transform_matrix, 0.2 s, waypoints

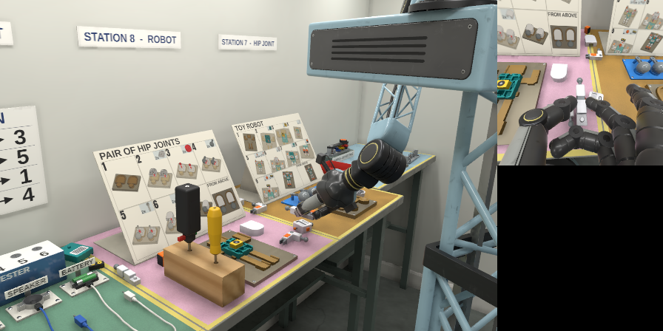R 503 -3 90, 72 25 -65, 35 -94 2, 12, tips 0 -17 176, 30 90 178, 0 19 180, -30 -25 119. Camera -384 599 510, 87 -42 -27, -43 -90 1
matrix: 0.604 0.347 0.718 0.503 0.236 -0.938 0.254 -0.003 0.761 0.016 -0.648 0.090; gripper: 0.012; thumb: 0.000 -0.017 0.176; index: 0.030 0.090 0.178; middle: 0.000 0.019 0.180; ring: -0.030 -0.025 0.119

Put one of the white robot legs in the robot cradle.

matrix: 0.593 0.371 0.715 0.476 0.260 -0.928 0.266 0.048 0.762 0.029 -0.647 0.092; gripper: 0.000; thumb: 0.000 -0.006 0.172; middle: 0.000 0.003 0.174
